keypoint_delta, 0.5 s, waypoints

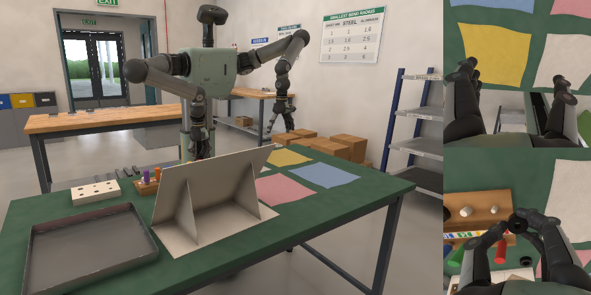R -108 446 1287, 4 100 1, 86 -3 51, 33, tips 0 -25 144, 23 7 147, 0 26 146, -23 12 147. L 312 342 1434, 0 100 0, -86 0 -51, 126, tips 0 76 145, 23 -74 147, 0 -74 147, -23 -74 147. Base. Camera 537, 0 30 95, 100 0 0

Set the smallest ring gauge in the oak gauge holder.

R452507475512499508487500493t500510497i500498499m500492498r500494498 L500500500 B500500500
